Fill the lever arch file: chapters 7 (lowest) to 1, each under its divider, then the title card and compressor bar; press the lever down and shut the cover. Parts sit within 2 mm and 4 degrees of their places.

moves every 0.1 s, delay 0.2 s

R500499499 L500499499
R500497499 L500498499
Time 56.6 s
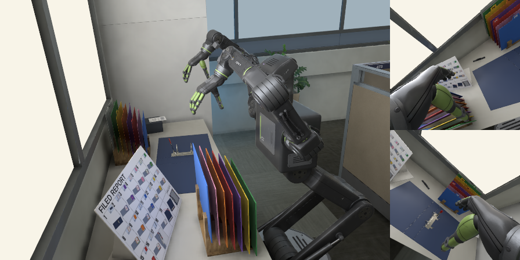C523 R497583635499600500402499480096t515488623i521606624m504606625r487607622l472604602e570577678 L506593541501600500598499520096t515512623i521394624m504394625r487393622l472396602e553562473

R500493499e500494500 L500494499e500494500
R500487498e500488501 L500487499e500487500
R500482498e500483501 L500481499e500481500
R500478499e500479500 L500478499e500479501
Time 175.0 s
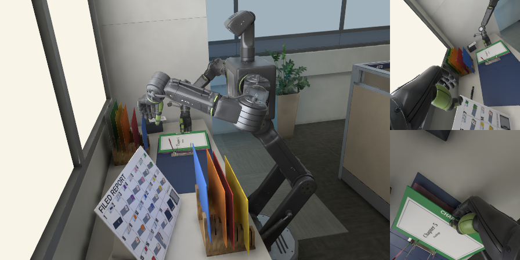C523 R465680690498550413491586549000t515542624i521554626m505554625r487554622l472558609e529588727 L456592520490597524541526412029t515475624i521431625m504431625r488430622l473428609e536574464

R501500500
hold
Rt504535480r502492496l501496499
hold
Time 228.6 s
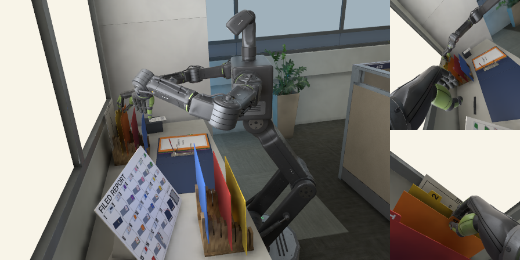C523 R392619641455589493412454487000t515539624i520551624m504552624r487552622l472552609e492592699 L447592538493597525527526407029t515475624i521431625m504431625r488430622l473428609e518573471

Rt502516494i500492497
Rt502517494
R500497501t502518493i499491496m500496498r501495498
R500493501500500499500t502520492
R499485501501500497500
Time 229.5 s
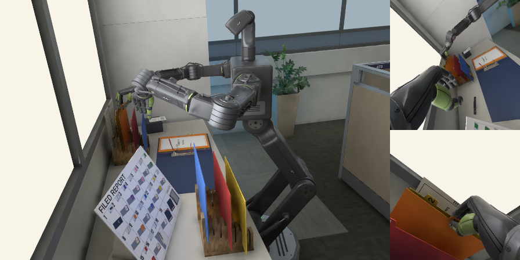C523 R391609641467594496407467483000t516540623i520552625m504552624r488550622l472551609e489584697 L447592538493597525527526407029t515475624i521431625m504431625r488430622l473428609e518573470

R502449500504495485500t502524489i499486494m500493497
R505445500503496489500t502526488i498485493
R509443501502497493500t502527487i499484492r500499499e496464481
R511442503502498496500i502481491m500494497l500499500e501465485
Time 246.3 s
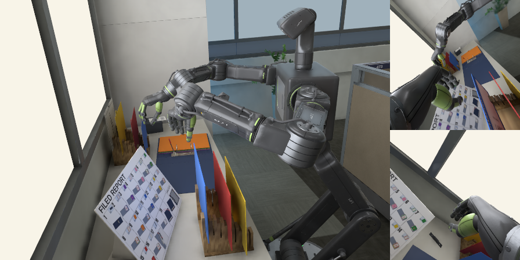C523 R449601534470595496406469483012t515533625i521561625m504561625r488561622l473563609e529570604 L492592472494597525525526407029t515475624i521431625m504431625r488430622l473428609e563574400

B457555498
B457553497
B459551497
B462548498
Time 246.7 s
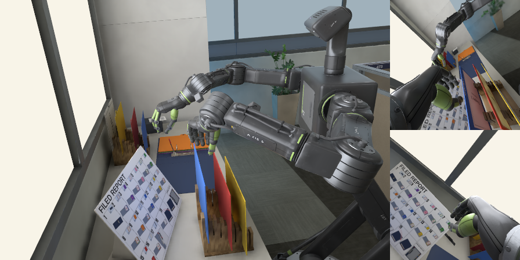C523 R466601509470595496406469484012t515533625i521561625m504561625r488561622l473563609e546570579 L508592447494597525524526407029t515475624i521431625m504431625r488430622l473428609e578574375

B465545498
B468541498
B471537498
B474533499
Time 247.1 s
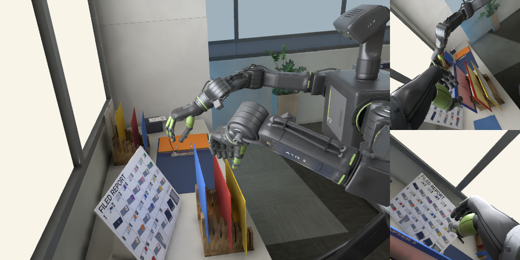C523 R480601489470595496406469485012t515533625i521561625m504561625r488561622l473563609e560570558 L522592426494597525523526406029t515475624i521431625m504431625r488430622l473428609e590574354

B478528499
B482522499
B486517499
B490512499
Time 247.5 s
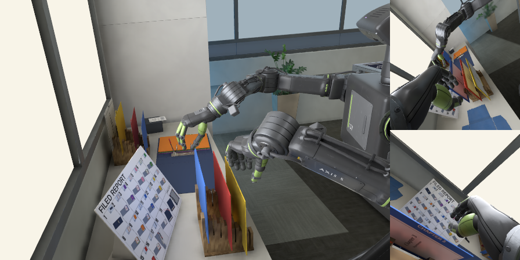C523 R490601473470595497406469485012t515533625i521561625m504561625r488561622l473563609e569570545 L531592410494597526523526406029t515475624i521431625m504431625r488430622l473428609e598574341

B494507499
hold
hold
hold
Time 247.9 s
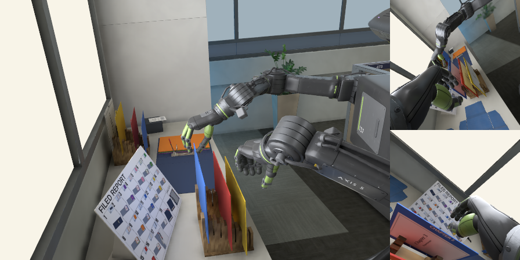C523 R493601470470595497406469485012t515533625i521561625m504561625r488561622l473563609e571570541 L534592407494597525523526406029t515475624i521431625m504431625r488430622l473428609e601574337

hold
hold
R502506500500501500500
R501514501499502500500
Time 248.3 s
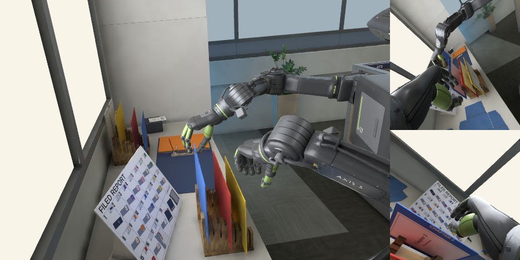C523 R492601471470595496406470485012t515533625i521561625m504561625r488561622l473563609e571570541 L533592408494597525523526406029t515475624i521431625m504431625r488430622l473428609e601574337

R500519502499502500500
R499518503499502501500
R500515502
R502512501
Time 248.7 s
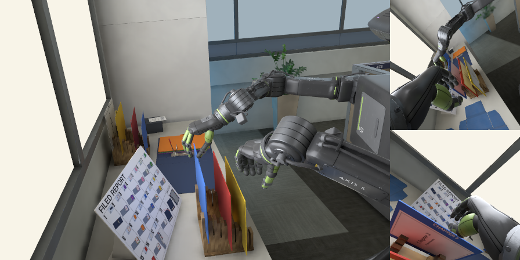C523 R492608471469595496406469488012t515533625i521561625m504561625r488561622l473563609e571574541 L533592407494597525523526406029t515475624i521431625m504431625r488430622l473428609e601574337

R502516501
R501520501t501493501
R499523501t501489503
R499524501t501491504i500495500m500495500r500495500l500495500
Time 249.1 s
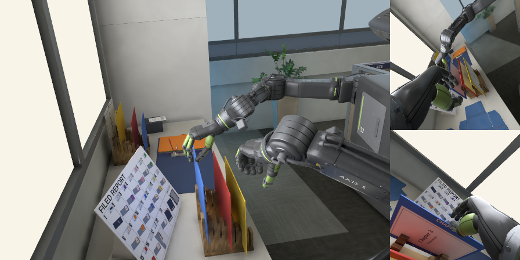C523 R492610471468595496406467489002t514544621i521561625m504561625r488561622l473563609e571577541 L534591407494597525523526406029t515475624i521431625m504431625r488430622l473428609e601574337

R500522501
Rt500485508i500495500m500495500r500495500l500495500e499503498
Rt500485508i500499499m500499499r500500499l500495500
Rl500495500
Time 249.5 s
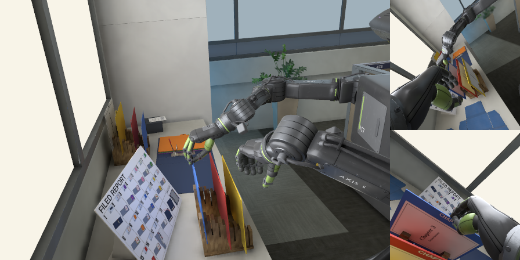C523 R492612471466594496407466489000t515553617i521560626m504560626r488558622l473559609e571577541 L534591408494597525523526406029t515475624i521431625m504431625r488430622l473428609e601574337

Rt500486507r500501500
Rt500486507
Rr500501500l500499500
Rt500486507
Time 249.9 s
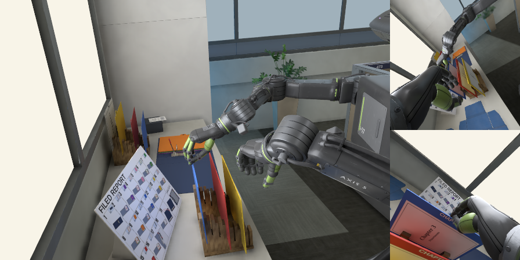C523 R492612471466594496407466489000t515556617i522562626m504562626r487559621l473554609e571577542 L534591407494597525523526406029t515475624i521431625m504431625r488430622l473428609e601574337

hold
Rt500486507
Rt500483507m500497498r500501500l500501500
Rt501495503i499489497m500493497r500499500l500503500
Rt503508495i498481493m501488495r500497499
Rt505517488i498475489m501485494r501496499
Rt505519487r501496499
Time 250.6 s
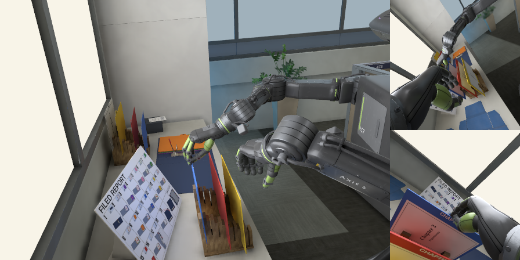C523 R492613471466594496407466489000t515558617i521562626m504561626r487559621l473555609e571578541 L534591407494597525523526406029t515475624i521431625m504431625r488430622l473428609e601574337

R502505501t505519487i500477490
Ri503476490l500499500
Rr500498500
hold
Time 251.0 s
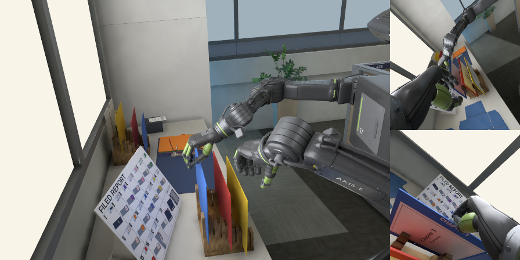C523 R491616471469595496406468489000t514557617i517561625m504557624r488555620l473556609e571578541 L533592407495597525523526406029t515475624i521431625m504431625r488430622l473428609e601574337

hold
R503499501t504512492i503480493m501493497
R503495501500500499500t503504497i503485496m501495498
R502485501501499498500t502496500i503490498m501497499r499501501
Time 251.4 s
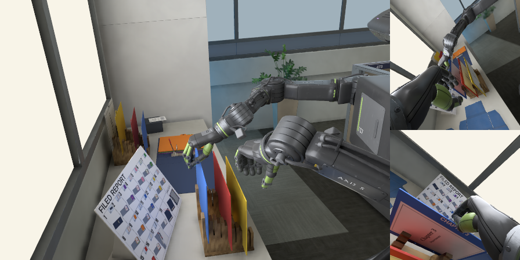C523 R491616471469595496406469489000t514558617i517562625m504557624r488554620l473555609e571578541 L533592407494597525523526406029t515475624i521431625m504431625r488430622l473428609e601574337

R502475501501498496500t500490503i501495499m500499500r499502501
R501464501502496493500t499487504i500499500m500501500r499503501
R501456502502495490500t499488504i500500501m500502501r500501501 L501499501
R503449503501496490500t499488504i500497501m500497501r500496501l499498500
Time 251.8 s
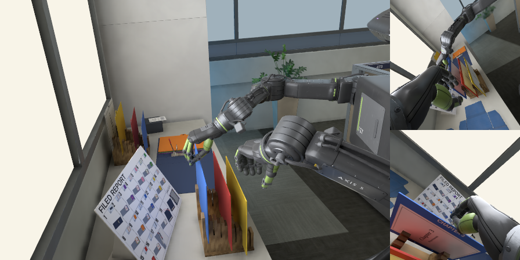C523 R492609471474597497404474487000t516552618i522558626m504555624r488555621l473555609e571572540 L534592408494597525523526406029t515475624i521431625m504431625r488430622l473428609e601574337

R506445504500498491500i500495501m500497501e502468488
R509442506498501492500t500495502i500494499m500495500r500496500l500498500
R511439507497503493500i500495499m500496500
R513439508496504494500t501499501
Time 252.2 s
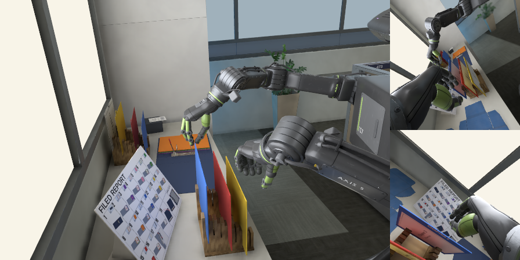C523 R495584472489599496402489483000t514538623i521554627m504553625r487552622l472553609e572559536 L533592407494597525523526406029t515475624i521431625m504431625r488430622l473428609e601574337

R512444507496504496500t501497501i500501500m499500500
R508468504498503498500t502511496i499493497m500497498
R503490503t503527489i498484493m501493496
Rt505537480i498479489m501490494
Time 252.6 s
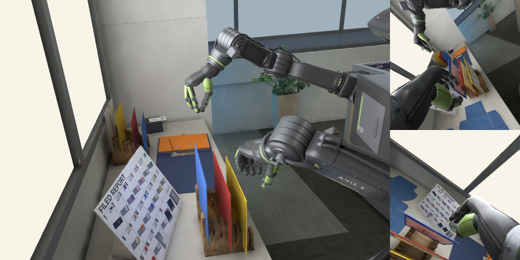C523 R499564474495600491401494488000t515536624i521551626m504551625r487551622l473553609e574549532 L534592407494597525523526406029t515475624i521431625m504431625r488430622l473428609e601574337

Rt504527486i498483492m501493497
Rt503517491i499487494m500496498
Rt502508496i500492497m501498500
R502502501t501505496i499494497m500499499l500501500
